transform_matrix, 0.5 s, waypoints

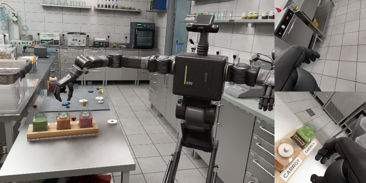R 454 -637 174, 3 -2 -100, 81 -58 4, 30, tips 15 24 125, 24 69 125, 6 69 125, -10 40 66, -22 39 60. L 399 337 305, 0 0 -100, -97 25 0, 96, tips 15 12 123, 21 -106 124, 4 -106 125, -13 -107 122, -28 -104 102. Base. Camera 1468 243 585, -88 -39 -26, -41 91 5
right matrix: 0.579 0.815 0.032 0.454 0.815 -0.578 -0.022 -0.637 0.000 0.039 -0.999 0.174; gripper: 0.030; thumb: 0.015 0.024 0.125; index: 0.024 0.069 0.125; middle: 0.006 0.069 0.125; ring: -0.010 0.040 0.066; little: -0.022 0.039 0.060
left matrix: -0.246 -0.969 0.001 0.399 -0.969 0.246 0.003 0.337 -0.003 0.000 -1.000 0.305; gripper: 0.096; thumb: 0.015 0.012 0.123; index: 0.021 -0.106 0.124; middle: 0.004 -0.106 0.125; ring: -0.013 -0.107 0.122; little: -0.028 -0.104 0.102
base: 0.000 0.000 0.000

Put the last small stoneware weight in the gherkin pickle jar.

right matrix: 0.579 0.815 0.033 0.454 0.816 -0.578 -0.023 -0.637 0.001 0.040 -0.999 0.174; thumb: 0.015 0.024 0.124; index: 0.024 0.071 0.125; middle: 0.006 0.070 0.125; ring: -0.010 0.040 0.065
left matrix: -0.246 -0.969 -0.001 0.399 -0.969 0.246 0.001 0.337 -0.001 0.001 -1.000 0.305
base: 0.020 0.024 -0.272
